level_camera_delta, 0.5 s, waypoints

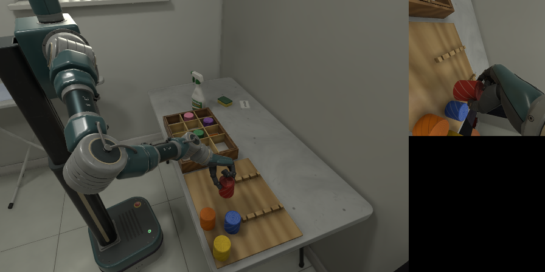R 79 656 535, 29 87 -40, 83 -2 56, 29, tips 15 16 124, 15 76 125, 6 43 73, -10 40 65, -21 39 59. Base. Camera 815, 0 63 78, 100 0 0

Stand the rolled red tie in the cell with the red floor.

R471483687500479500498t500502500i500499500m500500500r500500500l500500500 B500500500
